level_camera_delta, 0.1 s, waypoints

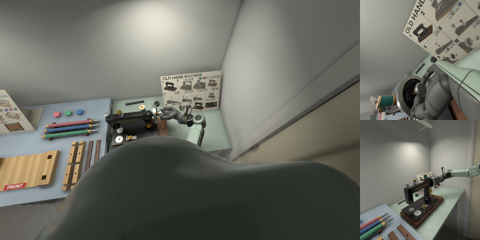R -132 778 451, -99 0 -13, -11 56 82, 19, tips 22 29 129, 23 82 130, 8 54 76, -14 50 68. Base. Camera 982, 0 88 47, 100 0 0

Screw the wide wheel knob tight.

R500499501453499494485t501504499i501493498m500500500r500502499 B499500500
